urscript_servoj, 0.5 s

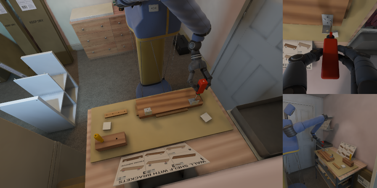R joints 113 -5 -125 121 -73 -36 130, 696 104 215, 71 0 -70, 3 100 2, 35, tips 0 -28 175, 15 29 177, -15 30 177. Torso joints 820. Camera 1126 -333 914, -57 7 -82, 22 97 -7
servoj([1.9740, -0.0851, -2.1873, 2.1124, -1.2729, -0.6225, 2.2602])
rq_move(196)
set_thumb([0.000, -0.028, 0.175])
set_index([0.015, 0.029, 0.177])
set_middle([-0.015, 0.030, 0.177])
set_torso([0.820])

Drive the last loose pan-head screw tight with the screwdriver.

servoj([1.9641, -0.0850, -2.1936, 2.1057, -1.2656, -0.6252, 2.2520])
rq_move(220)
set_thumb([0.000, -0.001, 0.165])
set_index([0.015, 0.006, 0.170])
set_middle([-0.015, 0.007, 0.170])
